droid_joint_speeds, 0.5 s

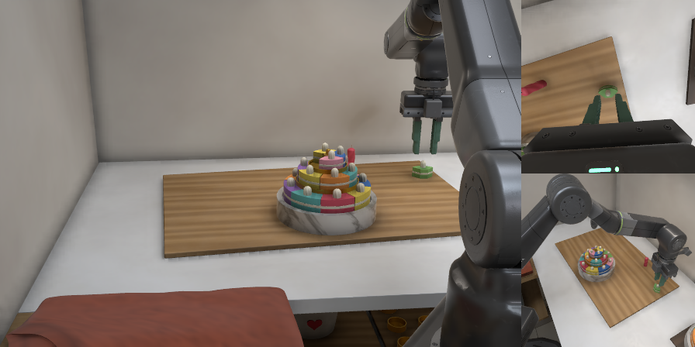R joints 55 62 48 0 70 1, 397 -595 76, 0 0 -100, -83 -56 0, 26. Torso joints 445. Base. Camera -46 599 462, 56 -76 -34, -80 -59 0

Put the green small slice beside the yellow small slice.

[0.00, 0.04, 0.01, 0.00, -0.05, 0.00, 0.76, 0.000, 0.000, 0.000, 0.000]
